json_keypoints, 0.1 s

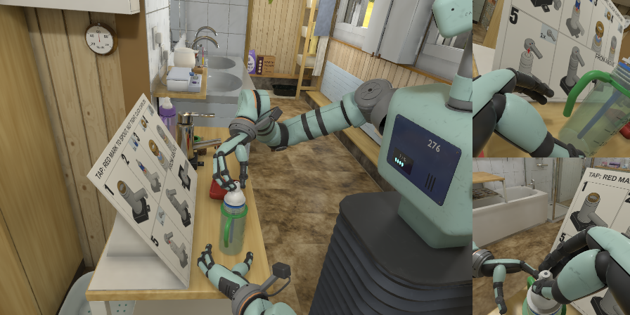R 501 -10 178, -17 66 -73, 95 32 6, 11, tips 13 27 105, 18 49 105, 4 52 105. L 519 57 52, -28 -93 -25, -96 29 1, 72, tips 13 3 104, 18 -82 106, 3 -82 105. Base. Camera 609 488 521, -18 -86 -48, -98 16 7
{"right": {"points": [522.0, -88.3, 266.4, 486.4, -14.4, 177.4, 515.6, -4.6, 179.3], "thumb": [12.9, 27.2, 104.7], "index": [18.0, 49.2, 105.2], "middle": [3.8, 52.2, 105.3]}, "left": {"points": [552.5, 168.5, 81.6, 474.5, 70.4, 52.6, 563.0, 43.9, 51.7], "thumb": [13.0, 3.2, 104.2], "index": [18.0, -81.8, 105.5], "middle": [3.4, -81.7, 105.4]}, "base": [0.0, 0.0, 0.000]}

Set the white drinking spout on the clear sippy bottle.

{"right": {"points": [521.8, -88.3, 264.8, 491.3, -12.5, 176.2, 510.3, -6.2, 177.4], "thumb": [13.6, 31.9, 103.4], "index": [17.7, 45.7, 104.2], "middle": [3.7, 50.7, 104.5]}, "left": {"points": [552.2, 168.6, 81.7, 474.5, 70.4, 52.5, 563.0, 44.0, 51.8], "thumb": [13.1, 3.1, 104.2], "index": [18.0, -82.0, 105.5], "middle": [3.5, -81.9, 105.4]}, "base": [0.0, 0.1, 0.000]}
